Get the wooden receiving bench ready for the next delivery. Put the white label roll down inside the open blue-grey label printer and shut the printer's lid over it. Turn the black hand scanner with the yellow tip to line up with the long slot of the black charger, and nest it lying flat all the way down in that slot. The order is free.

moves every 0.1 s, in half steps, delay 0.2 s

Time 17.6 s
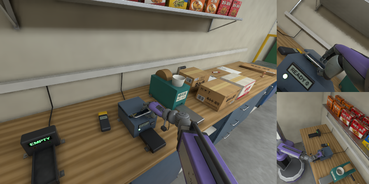C531 R517623395451575544444434551025t515528622i521568623m504567623r487568619l472569607e556599336

hold
Rt500499500
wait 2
R504480493t501496500i500503500m500504500r500503500l501501500
R505458491500498500500t501493500i500507500m500507500r500507500l501505500
R495442492499490494500t500490500i500510500m500510500r500510500l501508500
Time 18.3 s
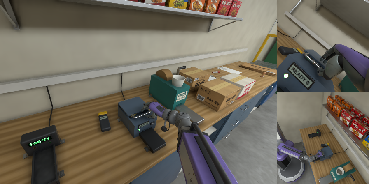C531 R517623394451575544444434551025t514527622i521568623m504568623r487568619l472570607e557598336

R476440497497480489500t500489500i500511500m500511500r500511500l500510499
R443446505495468481500t500489500i500511500m500511500r500511500l499512498
R414458510494460475500t500488500i500509500m500511500r500511500l499512497
R396476516493456472500t500489500i500509500m500511500r500511500l499511497
R389490516493456472500t500489500i500510499m500510500r500510500l500510496
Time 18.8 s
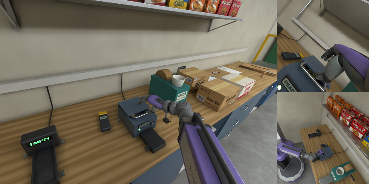C531 R509610393453581534430442542055t515513622i521583623m504583623r487583620l472583606e551583345

R388502518493456472500i500508499m500507500
R389510516496454472500l500503499
R391520517496454472500
R392528515496454472500
R396538516498456473500
